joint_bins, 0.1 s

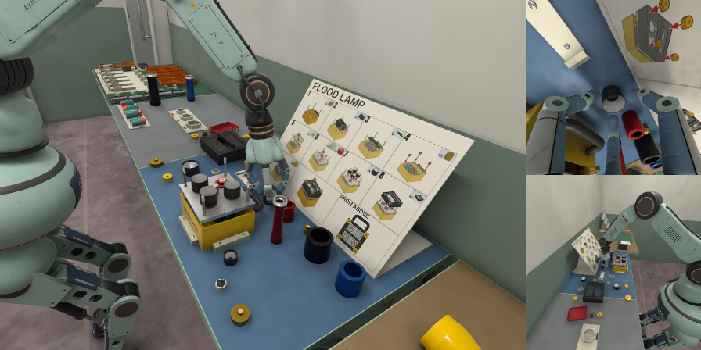R joints 30 41 92 -6 30 36, 468 -328 31, 8 -20 -98, 48 -85 21, 43, tips 0 -30 146, 26 15 146, -26 15 146. Torso joints 255. Base. Camera 124 -820 459, 46 71 -53, 85 -52 5

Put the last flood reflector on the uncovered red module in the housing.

128 128 128 128 128 128 77 128 128 128 128 128 128 128 128 128 128 128 128 128
